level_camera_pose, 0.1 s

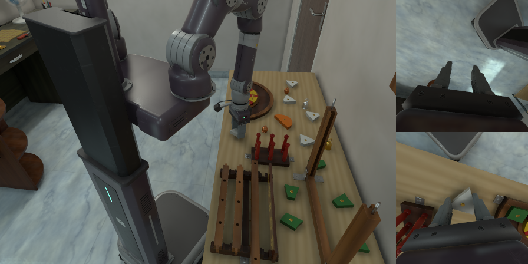R 135 709 833, 0 100 0, -31 0 95, 48. L -431 593 1065, 0 100 0, 5 0 -100, 47. Base. Camera 745, -3 65 76, 100 4 0
R534677458500600500469500595048 L392648516500600500505500400047 B500500500

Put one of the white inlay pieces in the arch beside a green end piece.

R534673459500600500468500595044
